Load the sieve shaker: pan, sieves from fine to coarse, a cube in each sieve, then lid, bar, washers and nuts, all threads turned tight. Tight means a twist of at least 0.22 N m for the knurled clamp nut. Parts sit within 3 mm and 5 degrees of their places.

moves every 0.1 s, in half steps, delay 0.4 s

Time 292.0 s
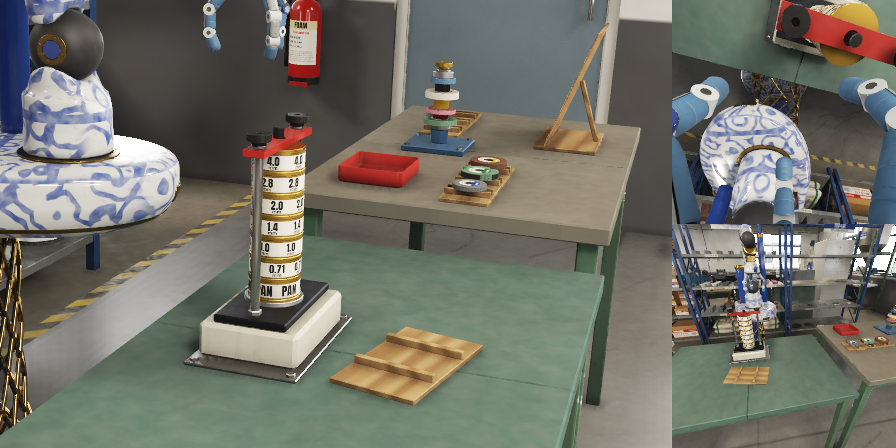C516 R473553666500600500447500415100t500442647i550529647m450529646e395475683

done
